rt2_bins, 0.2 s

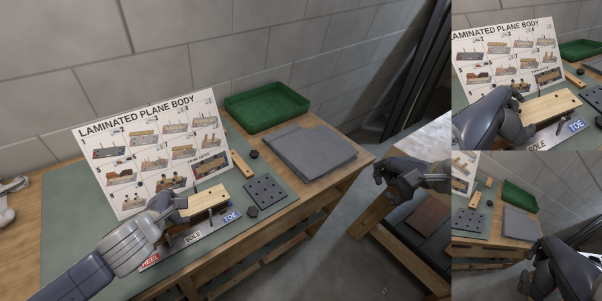R 402 -379 203, 0 0 -100, 100 0 0, 12, tips 17 28 107, 18 66 108, 6 43 74, -9 40 66, -21 39 59. L 398 114 111, 23 -43 -87, -89 -45 -2, 28, tips 14 -24 123, 13 -88 124, 6 -45 62, -10 -43 56, -22 -41 51. Base. Head 0 46. Camera 113 -1 645, 69 0 -72, 0 -100 0

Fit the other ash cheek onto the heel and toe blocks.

0 128 128 128 128 128 128 223 128 128 128 128 128 128 128 128 128 128 128 128 128 128 128 130 129 129 126 132 132 221 128 128 128 128 128 128 128 128 128 128 128 128 128 128 128 128 128 128 128 128
